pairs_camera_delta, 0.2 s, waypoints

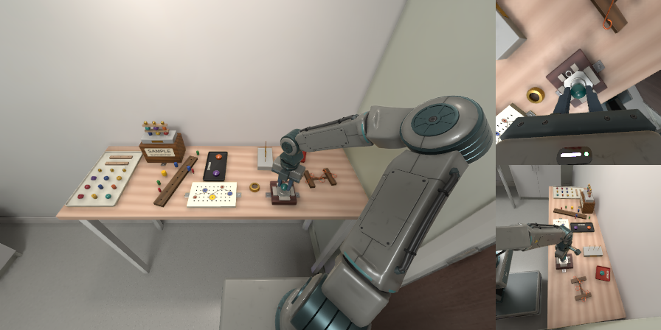R 148 82 796, 0 69 72, 84 39 -37, 29. Head 0 46. Camera 695, 0 -70 -72

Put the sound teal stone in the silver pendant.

position x=+0 y=+7 z=+7 grip=-4 | head pan=-0.1 tilt=+0.0
